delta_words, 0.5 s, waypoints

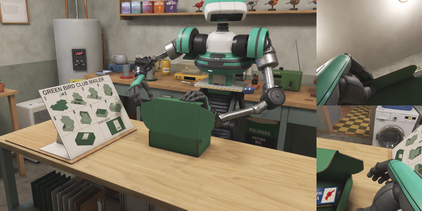R -58 344 1277, 42 85 -33, -62 0 -79, 69, tips 15 5 124, 21 88 126, 4 88 125, -12 89 122, -27 87 110. L 108 311 1155, -80 -7 -59, -4 100 -6, 0, tips 14 -40 124, 20 -53 126, 4 -54 124, -13 -54 122, -28 -53 110. Base. Camera 522, 0 28 96, 100 0 0

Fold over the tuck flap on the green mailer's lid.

R left 1 down 1 near 1 tipaway 0 close 1t500500500i500500500m500500500r499500500l499504499 L down 22 away 3 tipaway 4 ccw 10 tipright 2 open 9t500505500i500494499m500494500r500493500l501496499 B500500500
